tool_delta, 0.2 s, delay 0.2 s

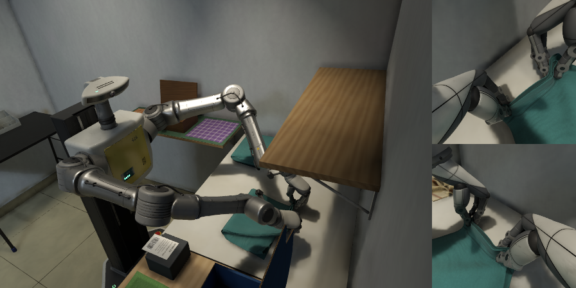R 194 858 764, 2 92 39, 100 -1 -4, 1, tips 16 38 135, 25 54 136, 8 56 138, -11 52 132. L 253 859 876, -10 99 4, -83 -11 55, 0, tips 17 -42 134, 26 -55 136, 5 -54 137, -12 -52 132. Base. Camera 904, -5 52 85, 100 10 0

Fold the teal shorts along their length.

R493507506500500500499t506543478i493476488m497483491r500500500 L499492508500500500500t505460478i492526487m500515491 B500500500
